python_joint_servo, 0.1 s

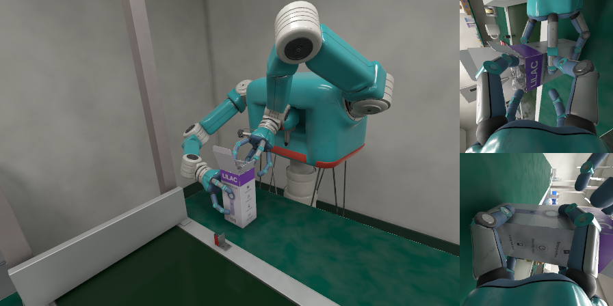R joints 56 26 -62 84 132 -40 -34, 422 98 76, -19 96 -21, 67 28 69, 90, tips 0 -51 123, 51 0 123, 0 53 123, -53 0 123. L joints 127 23 -107 138 -115 93 23, 373 97 158, 78 19 -60, -23 -80 -56, 72, tips 0 43 123, 43 0 123, 0 -42 123, -42 0 123. Torso joints 339. Base. Camera 769 593 435, -53 -78 -35, -81 58 -7
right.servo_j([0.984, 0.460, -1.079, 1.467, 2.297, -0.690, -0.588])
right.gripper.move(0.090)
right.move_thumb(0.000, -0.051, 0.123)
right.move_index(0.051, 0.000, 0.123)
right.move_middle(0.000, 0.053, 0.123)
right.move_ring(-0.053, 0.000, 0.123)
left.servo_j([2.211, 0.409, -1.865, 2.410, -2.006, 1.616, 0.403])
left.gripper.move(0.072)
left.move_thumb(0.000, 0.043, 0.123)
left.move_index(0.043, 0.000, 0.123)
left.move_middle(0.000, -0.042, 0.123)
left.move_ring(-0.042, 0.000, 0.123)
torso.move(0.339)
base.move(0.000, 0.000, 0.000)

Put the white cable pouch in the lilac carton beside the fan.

right.servo_j([0.982, 0.459, -1.079, 1.465, 2.297, -0.691, -0.591])
right.gripper.move(0.076)
right.move_thumb(0.000, -0.040, 0.123)
right.move_index(0.036, -0.004, 0.123)
right.move_middle(-0.001, 0.038, 0.123)
right.move_ring(-0.036, -0.004, 0.123)
left.servo_j([2.212, 0.409, -1.864, 2.408, -2.004, 1.615, 0.402])
left.gripper.move(0.071)
left.move_thumb(0.000, 0.047, 0.123)
left.move_middle(0.000, -0.043, 0.123)
left.move_ring(-0.047, 0.000, 0.123)
